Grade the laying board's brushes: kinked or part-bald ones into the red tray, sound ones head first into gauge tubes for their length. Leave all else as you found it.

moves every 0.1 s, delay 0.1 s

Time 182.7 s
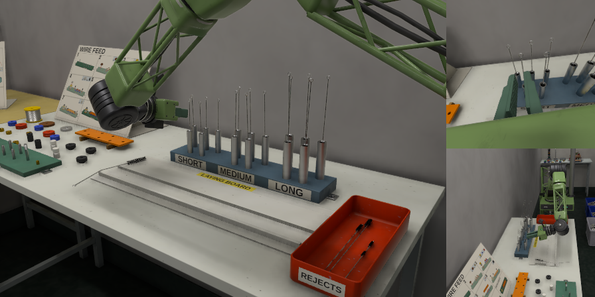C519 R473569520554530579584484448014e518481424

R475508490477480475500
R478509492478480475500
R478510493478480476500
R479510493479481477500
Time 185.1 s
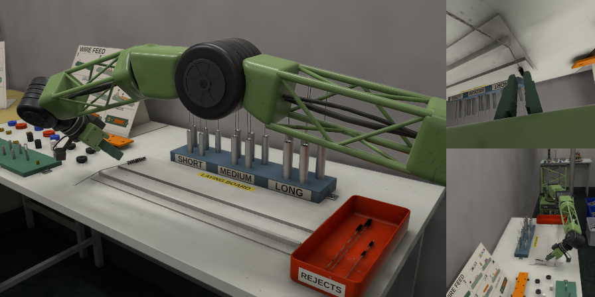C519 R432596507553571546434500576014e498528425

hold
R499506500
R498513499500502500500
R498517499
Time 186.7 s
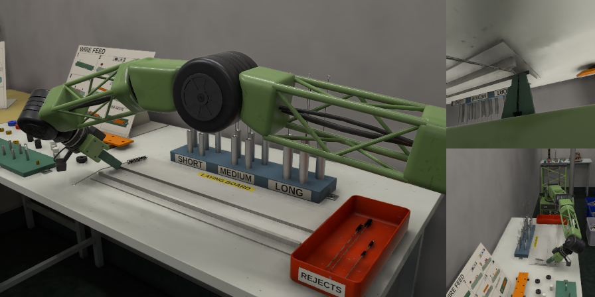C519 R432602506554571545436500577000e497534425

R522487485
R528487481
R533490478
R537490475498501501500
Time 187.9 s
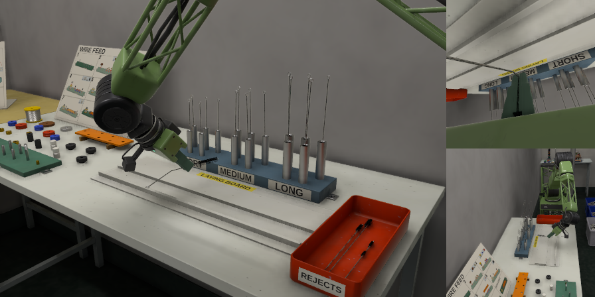C519 R484590471551574544435500576000e522463408

R552497465498501501500
R553497465498501501500
R553497466498500500500
R552497466498500500500
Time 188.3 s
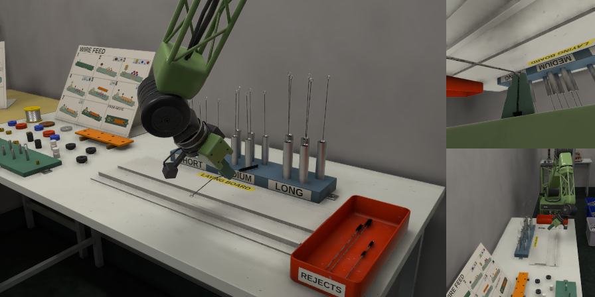C519 R507589455550576542435501576000e533447401

R552498465498501501500
R552498466498501501500
R553499466498500500500
R553500466498500500500
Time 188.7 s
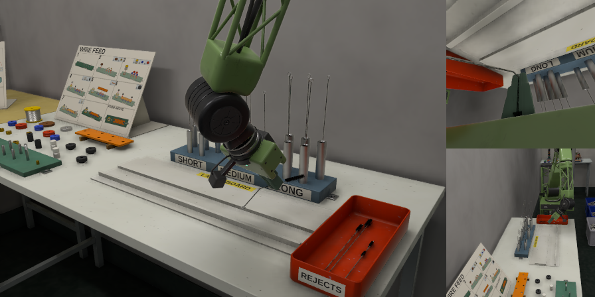C519 R530588439549577540435501576000e543435394

R552500466498500500500
R552500466498500501500
R549501467
R544503471498501500500
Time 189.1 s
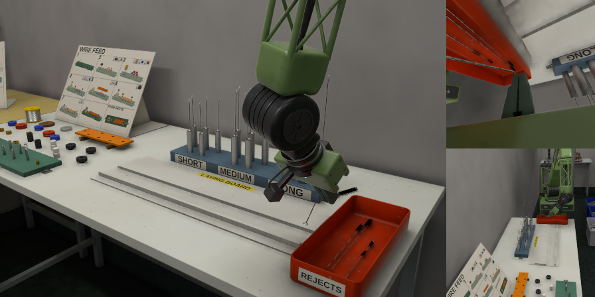C519 R553588424548579539435502576000e550427388

R535505478
R523505486499500500500
R511504492
hold
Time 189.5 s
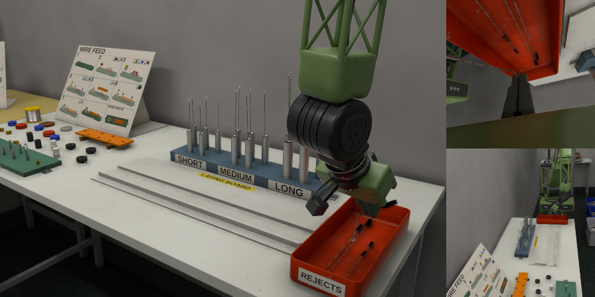C519 R567589415547580538435503576000e553425384

R500501500
hold
hold
hold
R500505500
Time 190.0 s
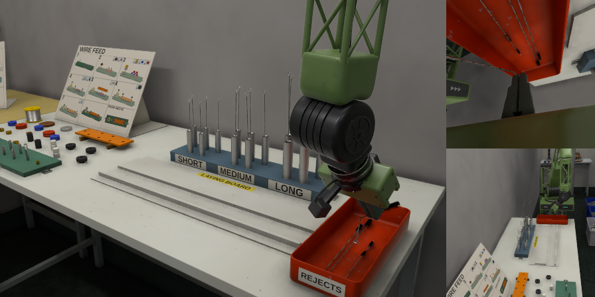C519 R567590414548580537435503576000e552425384

R500511499500501500500
R500517499
R500521500
R500520500
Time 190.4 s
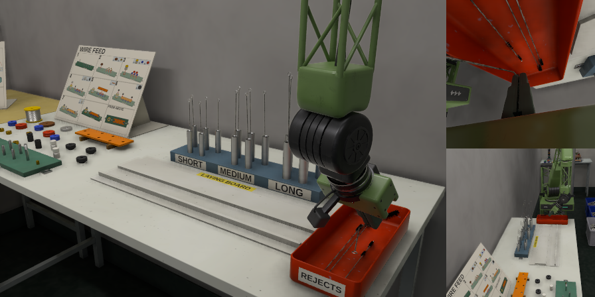C519 R567595414548580537436503576000e548429386

R500517500
R500511500
R499506500500500500510
R500503500500500500508
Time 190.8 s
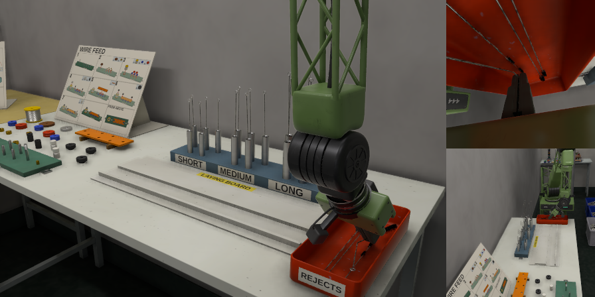C519 R567602414548580537436503576000e540436389

hold
hold
hold
hold
R500496500
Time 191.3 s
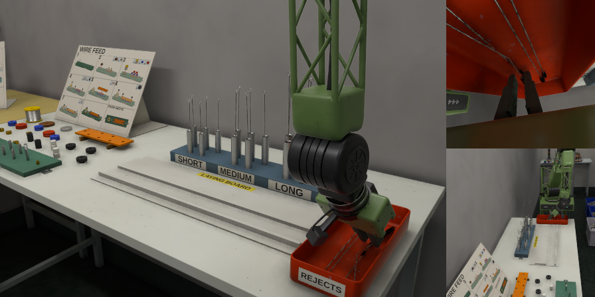C519 R567602414548580537436503576014e539436390

R500492500
R500484500
R500477500
R500468500
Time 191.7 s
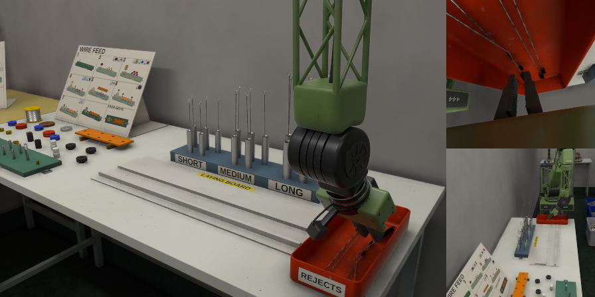C519 R567599414548579537436503576014e543433388

R500463500500500500540
R501458500500500500540
R500456500500500500540
R500457500500500500540
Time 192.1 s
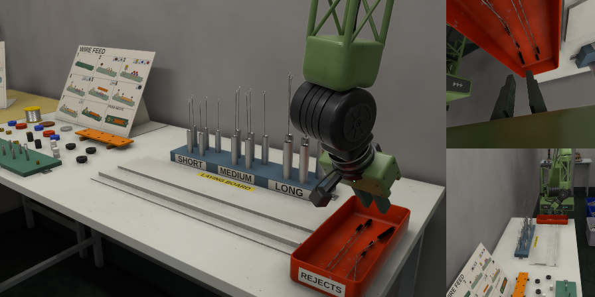C519 R567583414548580537435503576027e560419381

R500460500500500500540
R500466500500500500540
R500474500500500500534
R500483500
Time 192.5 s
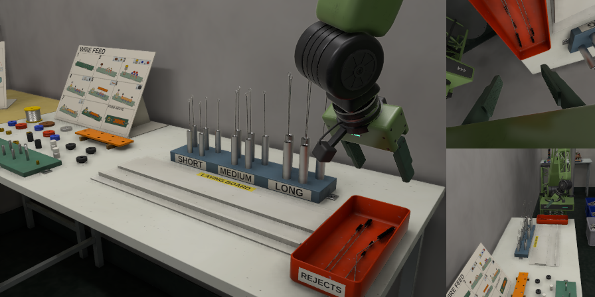C519 R567565414547580537435503576084e578408374

R500489501
R500495500
R500499500
hold
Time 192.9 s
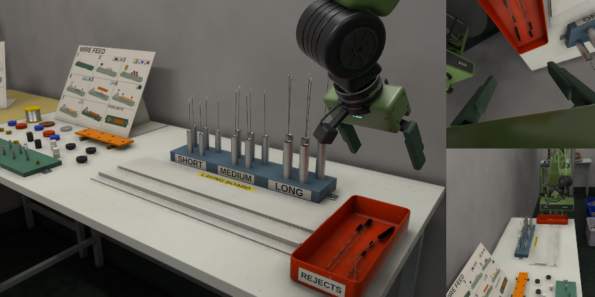C519 R567560414547580537435503576104e584405372

hold
hold
hold
hold
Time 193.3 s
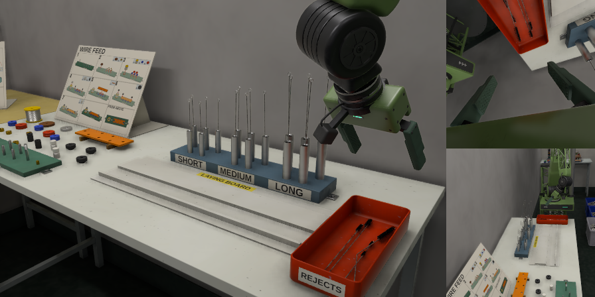C519 R567560414547580537435503576104e584405372

hold
hold
hold
hold
